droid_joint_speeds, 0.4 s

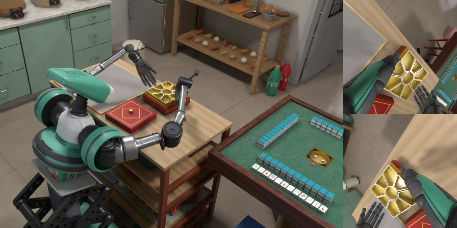R joints 108 27 -72 66 -83 68 -56, 712 -2 153, 16 95 -28, 35 -32 -88, 21, tips 55 104 74, 26 142 98, 5 137 117, -16 138 105, -40 124 85. L joints 99 32 -48 53 94 -87 98, 719 159 159, 5 -97 -25, -38 -25 89, 19, tips 56 -104 75, 27 -142 99, 5 -133 119, -17 -144 99, -40 -123 85. Torso joints 126. Base. Camera -537 -1148 1194, 60 55 -58, 71 -70 6

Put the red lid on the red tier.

[0.16, -0.06, 0.06, -0.16, 0.06, 0.18, -0.03, 0.71, 0.000, 0.000, 0.000, 0.000, 0.002, -0.002, -0.003, 0.037, -0.030, -0.002, 0.009, -0.009, 0.000, 0.000, 0.000, 0.25, -0.11, 0.03, -0.28, -0.04, -0.17, -0.04, 0.72, 0.000, 0.000, 0.000, 0.000, 0.000, 0.000, -0.001, -0.042, -0.032, 0.000, 0.000, 0.000, 0.000, 0.000, 0.000, -0.001, 0.000, 0.000, 0.000]
